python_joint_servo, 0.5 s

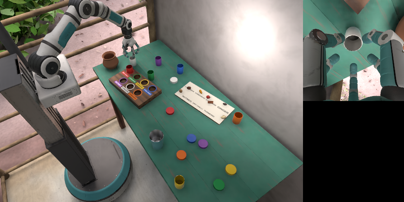R joints -28 59 76 0 45 -62, 626 298 112, 0 0 -100, 0 100 0, 64, tips 0 -40 147, 38 -12 146, 23 32 147, -23 33 147, -38 -12 146. Torso joints 890. Base. Camera 188 -1015 1123, 25 60 -76, 87 -48 -9
arm.servo_j([-0.483, 1.033, 1.322, 0.001, 0.785, -1.089])
arm.gripper.move(0.064)
arm.move_thumb(0.000, -0.040, 0.147)
arm.move_index(0.038, -0.012, 0.146)
arm.move_middle(0.023, 0.032, 0.147)
arm.move_ring(-0.023, 0.033, 0.147)
arm.move_little(-0.038, -0.012, 0.146)
torso.move(0.890)
base.move(0.000, 0.000, 0.000)

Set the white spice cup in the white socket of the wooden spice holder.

arm.servo_j([-0.482, 1.109, 1.285, 0.001, 0.746, -1.090])
arm.move_index(0.037, -0.012, 0.146)
arm.move_middle(0.024, 0.032, 0.147)
arm.move_ring(-0.023, 0.032, 0.147)
